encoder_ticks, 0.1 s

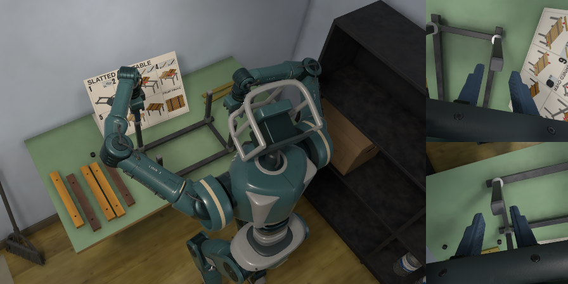R joints 101 39 -78 122 -72 101 -94, 341 -120 266, 0 0 -100, 2 100 0, 36. L joints 116 34 -111 75 -67 91 123, 543 218 273, -1 -1 -100, 100 -8 -1, 36. Torso joints 361. Base. Camera -361 558 1416, 45 -37 -81, -55 -83 7
3203,2495,1156,3432,1227,3197,982,36,3371,2433,789,2896,1286,3080,3442,36,361,0,0,2048

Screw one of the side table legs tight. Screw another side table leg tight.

3202,2495,1155,3432,1226,3196,982,36,3374,2431,768,2910,1287,3058,3480,36,362,0,0,2048
